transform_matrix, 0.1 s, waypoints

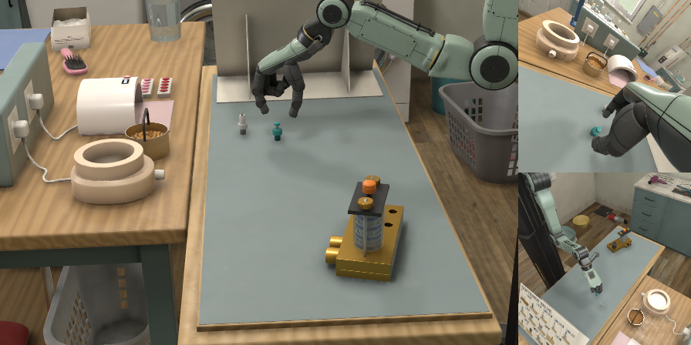R 496 -241 94, 1 1 -100, 77 -64 0, 29, tips 19 23 149, 20 89 150, 8 52 90, -13 48 79. Base. Camera 1059 1447 808, -26 -86 -44, -95 31 -3
matrix: 0.640 0.768 0.005 0.496 0.768 -0.640 0.007 -0.241 0.009 -0.001 -1.000 0.094; gripper: 0.029; thumb: 0.019 0.023 0.149; index: 0.020 0.089 0.150; middle: 0.008 0.052 0.090; ring: -0.013 0.048 0.079
base: 0.000 0.000 0.000

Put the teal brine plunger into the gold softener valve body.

matrix: 0.641 0.767 0.007 0.496 0.767 -0.641 -0.003 -0.251 0.003 0.007 -1.000 0.087; thumb: 0.020 0.023 0.149; middle: 0.008 0.053 0.090; ring: -0.014 0.049 0.079
base: 0.000 0.000 -0.001
